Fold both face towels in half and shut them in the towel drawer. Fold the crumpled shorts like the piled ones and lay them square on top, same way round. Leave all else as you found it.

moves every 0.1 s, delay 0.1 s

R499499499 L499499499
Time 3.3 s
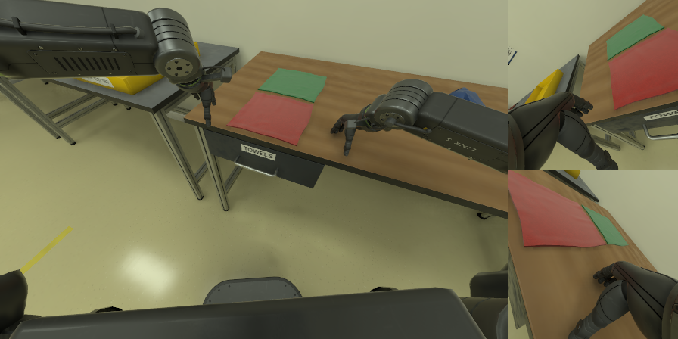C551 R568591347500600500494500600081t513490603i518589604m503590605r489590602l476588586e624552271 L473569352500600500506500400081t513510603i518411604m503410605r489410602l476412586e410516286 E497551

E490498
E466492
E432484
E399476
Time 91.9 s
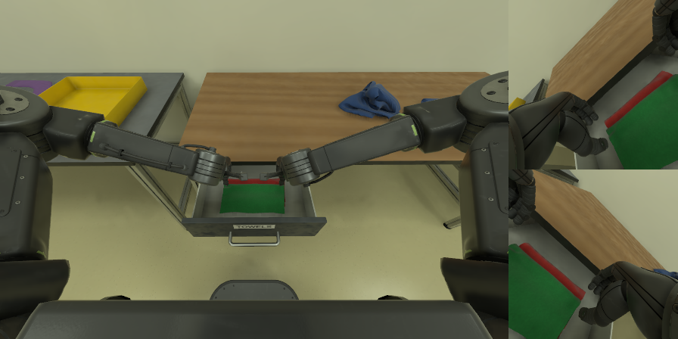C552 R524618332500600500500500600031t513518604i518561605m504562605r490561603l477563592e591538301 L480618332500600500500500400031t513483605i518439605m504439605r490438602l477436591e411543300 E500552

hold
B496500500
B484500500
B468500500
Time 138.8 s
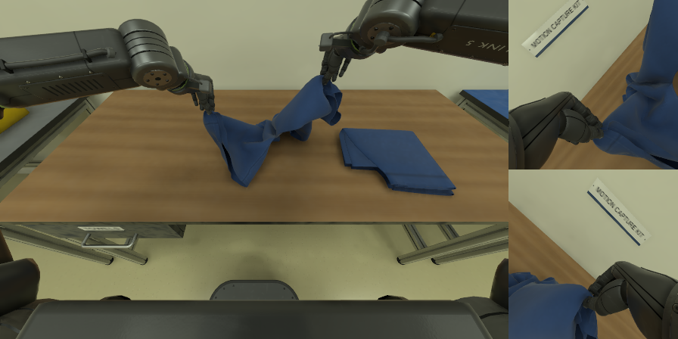C552 R547550359500597524500476597000t513532605i517545606m503542606r490538602l477540591e607518279 L471566353504599514477515404000t513467606i518456606m504456606r490462602l476460592e398529286 E500552

R495487490503500500500 L472472497505494500500
R495487491503500500500 L473472496505493500500e488495483
R495487491503500501500 L474472496505493500500e490494484
R495487491503500501500 L475472496506493500500e490495484
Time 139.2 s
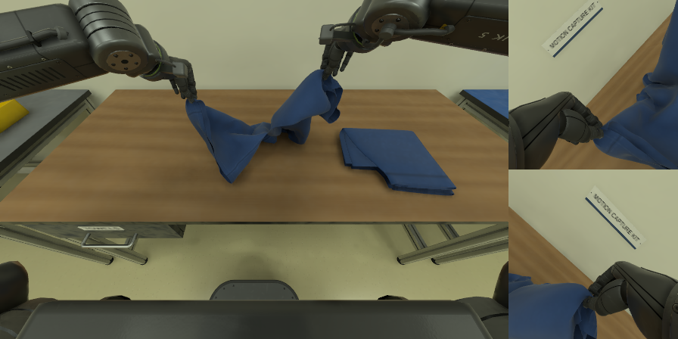C552 R545546357500596527500473596000t513532605i517545606m503542606r490538602l477540591e607516277 L462557353504598520483520404000t513467606i518456606m504456606r490462602l476460592e393528280 E500552

R495487491503500500500 L475472497506493500500e491497485
R495487491503500500500 L475471497506493499500e492498486
R495487491503500500500 L475471497506493499500
R496487491503500500500 L477472497505493499500
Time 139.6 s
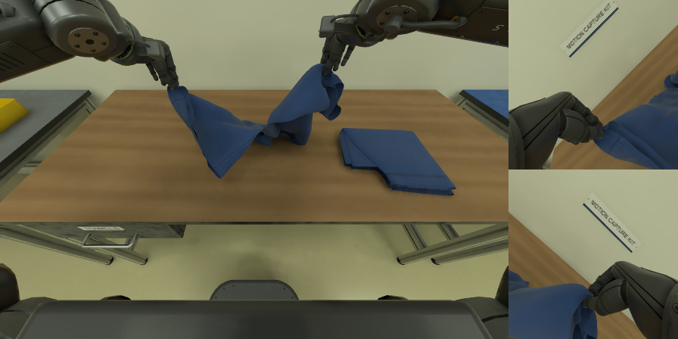C552 R543542354500595531500469595000t513533605i517545606m503542606r490538602l477540591e607515276 L453548352502596527491527404000t513467606i518456606m504456606r490462602l476460592e389527274 E500552

R496488492503500500500 L479474497505494500500
R497490493 L483478497504495500500
R498493494502500500500 L487483498503496501500
hold
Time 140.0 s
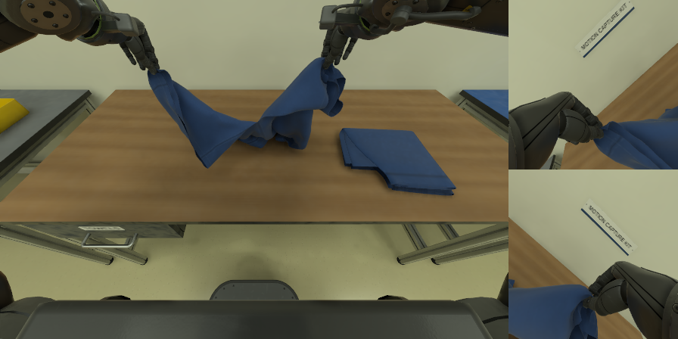C552 R542538352500594534501466594000t513533605i517545606m503542606r490538602l477540591e606513275 L446540352501595532498532405000t513467606i518456606m504456606r490462602l476460592e387527270 E500552

L497495499
hold
R500499499 L500498498501500500500
hold
